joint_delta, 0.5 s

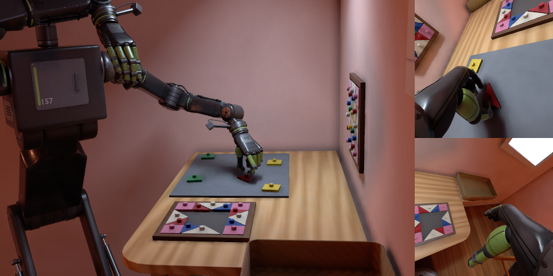R joints 117 6 -82 97 -99 98 -91, 420 76 1197, 0 0 -100, 100 0 0, 96, tips 15 -12 123, 21 106 124, 4 106 125, -13 107 122, -28 104 102. L joints -41 52 36 100 75 -49 -25, 311 534 811, 0 0 -100, -99 11 0, 14, tips 17 -26 106, 17 -68 108, 6 -43 74, -10 -40 66, -21 -39 60. Torso joints 440. Base. Camera 1556 -438 1311, -81 54 -23, 56 83 -6

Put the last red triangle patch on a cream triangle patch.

L508497484490493509496493t500495500i500505500m500500500r500499499l499500499 B500500500
